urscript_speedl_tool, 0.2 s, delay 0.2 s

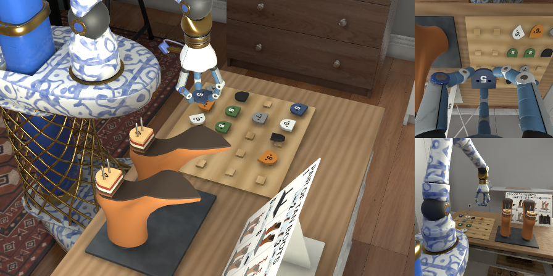R -34 873 1154, 1 100 -1, 80 0 60, 40, tips 0 -27 146, 24 13 146, -25 15 146. Base. Camera 1100, -1 66 75, 100 2 0

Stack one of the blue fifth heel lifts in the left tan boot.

speedl(in_tool([-0.043, -0.246, -0.108, 0.02, 0.00, 0.04]), a=5)
rq_move(210)
set_thumb([0.000, 0.000, 0.000])
set_index([0.000, 0.000, 0.000])
set_middle([0.000, 0.000, 0.000])
set_base([0.000, 0.000, 0.00])
